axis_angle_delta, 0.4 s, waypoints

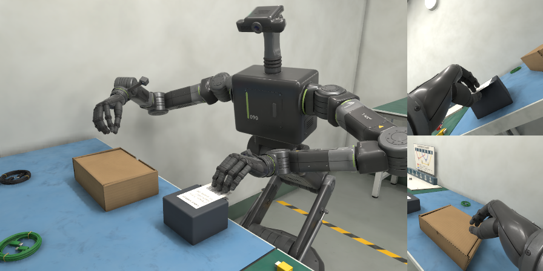R 581 -281 152, 32 50 -80, 90 9 42, 3, tips 15 38 125, 21 55 126, 4 58 125, -12 54 122, -28 60 109. L 564 144 81, 84 -15 -53, -52 9 -85, 8, tips 15 -34 124, 21 -60 125, 4 -53 125, -13 -51 122, -28 -55 109. Base. Camera 1153 591 459, -72 -62 -31, -65 76 0

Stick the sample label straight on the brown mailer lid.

right position: 5.1 0.8 -0.3; rotation: -0.66 0.74 -0.13 12.9; gripper: 0.0; thumb: 0.0 0.8 -0.2; index: 0.0 -0.6 -0.2; middle: 0.0 -0.3 -0.1; ring: 0.0 -0.4 0.0; little: 0.1 -0.7 0.0
left position: 0.0 0.0 0.0; gripper: 0.0; thumb: 0.0 -0.6 0.0; index: 0.0 0.6 0.0; middle: 0.0 0.2 0.0; ring: 0.0 0.0 0.0; little: 0.0 0.2 0.0
base: 0.0 0.0 0.0
